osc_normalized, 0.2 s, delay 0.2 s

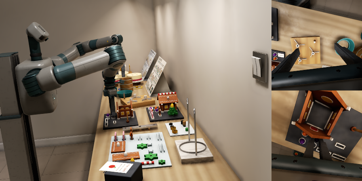R 461 68 46, 0 0 -100, 21 -98 0, 16. L 553 451 226, 0 0 -100, -28 96 0, 128. Base. Camera 411 -1873 643, 10 97 -23, 99 -13 -8

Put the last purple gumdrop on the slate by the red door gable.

[-0.001, -0.001, -0.025, 0.000, 0.000, 0.000, 0.78, 0.000, 0.000, 0.000, 0.000, 0.000, 0.000, -1.00, 0.000, 0.000, 0.000]
